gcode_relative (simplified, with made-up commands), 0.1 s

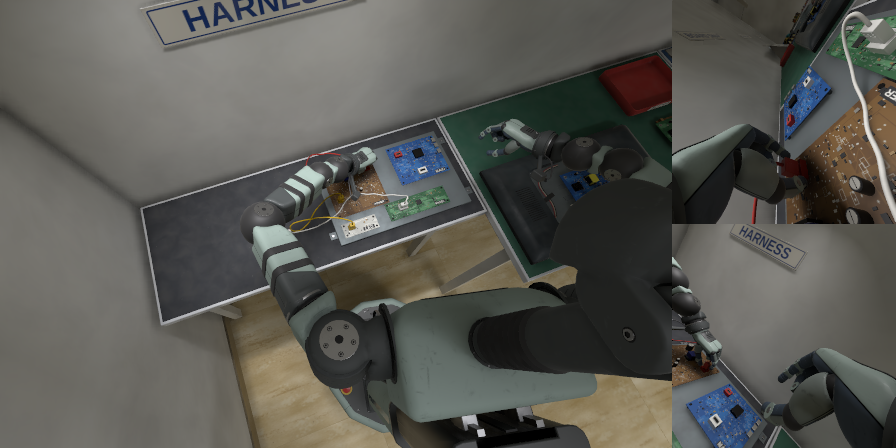R 505 -225 253, 23 45 -86, 82 38 42, 19, tips 13 17 104, 13 62 105, 5 36 62, -8 34 55. L 602 47 38, 27 -13 -95, -47 85 -25, 16, tips 13 -19 105, 13 -59 105, 5 -36 59, -8 -34 55. Base. Camera 73 224 985, 34 -6 -94, -13 -99 1

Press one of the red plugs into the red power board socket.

T1 G91 G1 X0.0 Y0.0 Z0.0 A0.0 B0.0 C0.0 S19.1
T2 G91 G1 X-0.6 Y0.0 Z0.1 A0.0 B0.0 C0.0 S17.1
T2 M100 (thumb) -1.0 0.0 0.0
T2 M100 (middle) 0.1 -0.5 1.3
